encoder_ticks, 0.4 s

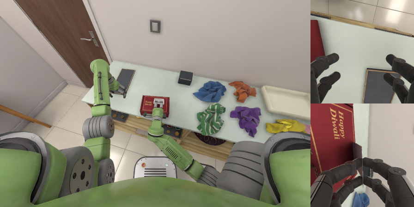R joints -48 -43 56 83 -44 -68 89, 495 -24 142, 94 -9 -34, 34 -4 94, 0, tips 18 -5 146, 18 6 146, -18 6 146, -18 -5 146. L joints 11 -1 79 31 53 -133 -56, 564 269 162, 8 -6 -99, 11 99 -5, 80, tips 19 48 147, 18 -48 147, -18 -48 147, -18 48 146. Torso joints 728. Base. Head 0 57. Camera 102 1 761, 54 0 -84, 0 -100 0
1505,1558,2684,2989,1551,1269,3059,0,18,-5,146,18,6,146,-18,6,146,-18,-5,146,2169,2034,2950,2404,2653,538,1406,80,19,48,147,18,-48,147,-18,-48,147,-18,48,146,728,0,0,2048,2049,2700

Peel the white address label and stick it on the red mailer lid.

1496,1566,2661,2976,1531,1276,3092,0,18,7,140,18,-11,137,-18,-12,137,-18,11,137,2169,2034,2950,2404,2653,538,1406,80,19,48,147,18,-48,147,-18,-48,147,-18,48,146,728,0,0,2048,2048,2701
